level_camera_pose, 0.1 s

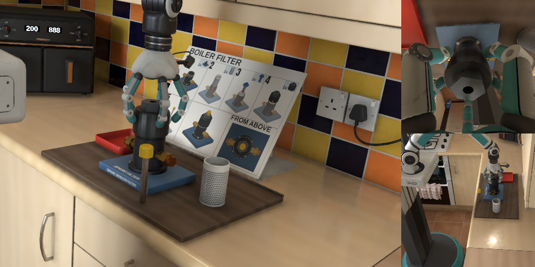R -77 313 1090, -1 100 0, -19 0 -98, 89, tips 0 -53 146, 50 -16 147, 31 42 146, -31 42 146, -50 -16 147. Base. Camera 477, 3 30 95, 99 -11 0
R481578522499600500481500402089t500500500i500500500m500500500r500500500l500500500 B500500500

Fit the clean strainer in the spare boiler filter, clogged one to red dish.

R481578522499600500481500402079t500505500i495501500m498497500r502497500l505502500
